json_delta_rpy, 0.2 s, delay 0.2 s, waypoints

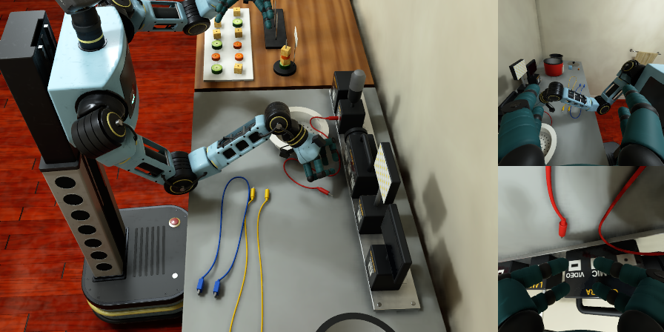R 640 -213 928, 66 -28 -69, 41 91 2, 28, tips 19 -22 109, 19 22 110, -19 22 109, -19 -22 109. L 431 67 1239, -18 -96 -22, -98 16 11, 112, tips 19 66 131, 19 -66 131, -19 -66 131, -19 66 131. Base. Camera 332 -1041 1981, 6 63 -77, 99 -10 0

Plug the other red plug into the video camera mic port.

{"right": {"position": {"x": -16.9, "y": -7.9, "z": 1.0}, "rotation": {"roll": 1.0, "pitch": 4.5, "yaw": -10.7}, "grip": 0.23, "thumb": {"thumb_x": 0.0, "thumb_y": -0.9, "thumb_z": 0.0}, "index": {"index_x": 0.0, "index_y": -1.5, "index_z": -0.5}, "middle": {"middle_x": 0.0, "middle_y": -0.3, "middle_z": 0.1}, "ring": {"ring_x": 0.0, "ring_y": 1.4, "ring_z": 0.0}}, "left": {"position": {"x": 0.0, "y": -0.1, "z": -0.1}, "rotation": {"roll": 0.1, "pitch": 0.0, "yaw": 0.0}}}
